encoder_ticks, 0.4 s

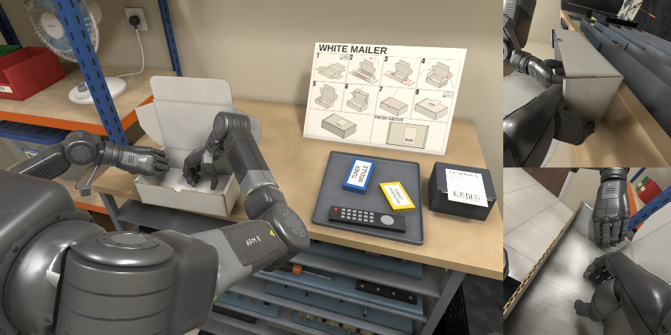R joints 52 15 -46 75 71 -79 -49, 502 -10 867, 1 0 -100, 3 100 0, 44, tips 15 17 123, 21 75 125, 4 77 125, -13 78 122, -27 80 109. L joints 30 41 -38 109 54 -50 -61, 504 135 879, 68 2 -74, -3 100 0, 5, tips 15 -38 123, 20 -58 124, 4 -58 123, -12 -58 120, -27 -59 109. Torso joints 309. Base. Camera -97 -415 1470, 72 31 -62, 34 -94 -7
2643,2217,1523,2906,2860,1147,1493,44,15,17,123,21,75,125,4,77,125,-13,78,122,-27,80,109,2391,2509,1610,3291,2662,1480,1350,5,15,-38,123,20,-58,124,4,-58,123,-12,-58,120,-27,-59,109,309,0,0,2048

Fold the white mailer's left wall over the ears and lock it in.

2632,2216,1520,2892,2859,1155,1479,45,15,17,125,21,77,126,4,77,125,-13,78,122,-27,80,109,2377,2500,1600,3264,2659,1506,1332,0,16,-50,119,20,-54,122,4,-57,123,-12,-57,120,-27,-59,109,308,0,0,2048
